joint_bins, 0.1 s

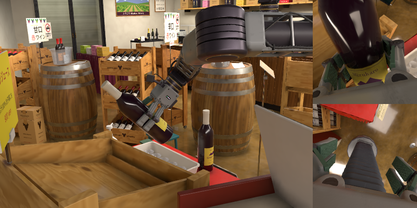R joints 122 15 -100 102 -60 83 -97, 423 77 438, 0 0 -100, 0 -100 0, 112. L joints 104 69 -122 107 45 -83 -62, 593 522 243, 32 62 -72, 93 -37 9, 72. Torso joints 507. Camera -251 1087 580, 77 -58 -27, -60 -80 -3

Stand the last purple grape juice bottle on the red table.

128 128 128 128 128 127 128 255 127 125 119 135 113 135 137 141 129
